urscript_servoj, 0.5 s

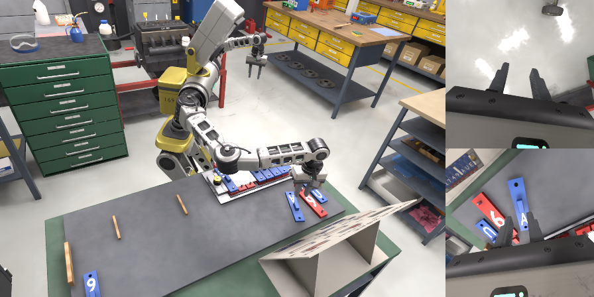R joints 82 51 -70 69 -100 100 90, 528 -385 105, 0 -1 -100, -96 -28 0, 26. L joints 120 97 -95 125 102 -112 -64, 275 400 184, 0 0 -100, -100 10 0, 40. Torso joints 384. Base. Camera 305 -1120 860, -9 77 -63, 98 17 7
servoj([1.4232, 0.8960, -1.2236, 1.2060, -1.7473, 1.7536, 1.5640]) # right
rq_move(194) # right
servoj([2.0937, 1.6875, -1.6518, 2.1847, 1.7879, -1.9587, -1.1253]) # left
rq_move(162) # left
set_torso([0.384])
set_base([0.000, 0.000, 0.0000])

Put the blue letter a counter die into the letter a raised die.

servoj([1.4015, 0.9010, -1.2250, 1.2109, -1.7497, 1.7304, 1.5634]) # right
servoj([2.0928, 1.6852, -1.6522, 2.1844, 1.7881, -1.9592, -1.1239]) # left
set_base([0.000, 0.000, -0.0026])
